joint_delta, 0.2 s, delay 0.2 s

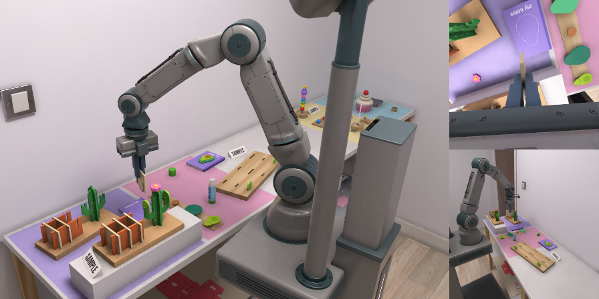R joints -17 20 4 108 -2 52 45, 493 159 188, -1 -1 -100, -39 -92 1, 4. Torso joints 504. Base. Camera -350 940 831, 51 -74 -45, -82 -58 2

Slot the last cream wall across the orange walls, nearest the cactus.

R464613555331465556482496 B500500500
